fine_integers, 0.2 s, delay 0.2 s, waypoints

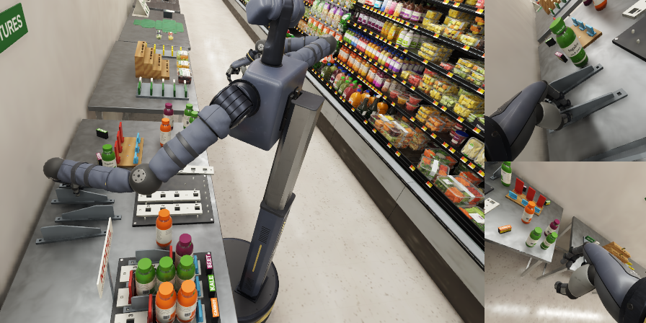R 365 -430 317, 1 -1 -100, 91 42 0, 38, tips 15 20 124, 24 74 126, 6 73 125, -10 40 66, -22 39 60. L 556 436 57, 0 0 -100, -65 76 0, 0, tips 15 -37 124, 24 -51 125, 6 -52 125, -10 -40 64, -21 -39 58. Base. Camera -276 974 921, 28 -76 -59, -88 -45 16
36472,-42966,31663,16819,26380,-145,3848,1506,1992,12439,2384,7356,12554,635,7323,12515,-988,4012,6581,-2159,3931,5953,55647,43599,5705,-10846,29456,60,0,1492,-3696,12413,2415,-5081,12529,629,-5208,12490,-1009,-4043,6435,-2137,-3929,5793,0,0,0

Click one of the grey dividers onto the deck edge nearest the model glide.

36458,-42982,31671,16870,26356,-154,3847,1486,1980,12434,2361,7360,12556,636,7351,12557,-993,3984,6632,-2138,3945,5954,51843,42531,11095,-11060,29348,-30,0,1696,-5412,11660,2115,-4181,12229,529,-4308,12090,-1009,-4043,6134,-2085,-3925,5448,29,0,0
